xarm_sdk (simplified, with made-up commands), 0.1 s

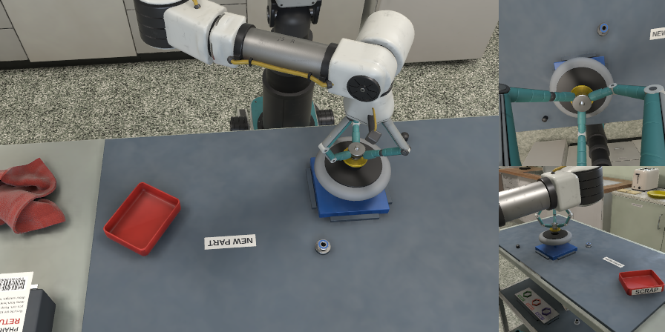R 569 37 109, -1 0 -100, -62 -78 1, 26, tips 0 -19 167, 17 9 167, -17 10 167. Camera 1155 -205 928, -58 4 -81, 9 100 -2
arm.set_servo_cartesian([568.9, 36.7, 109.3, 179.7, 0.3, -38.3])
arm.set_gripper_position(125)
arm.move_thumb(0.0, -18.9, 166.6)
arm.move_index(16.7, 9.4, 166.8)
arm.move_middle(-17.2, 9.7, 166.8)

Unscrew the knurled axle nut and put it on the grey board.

arm.set_servo_cartesian([568.1, 36.1, 110.2, 180.2, 0.0, -2.8])
arm.set_gripper_position(52)
arm.move_thumb(0.0, -10.4, 162.6)
arm.move_index(6.7, 3.4, 161.3)
arm.move_middle(-6.2, 4.6, 160.8)
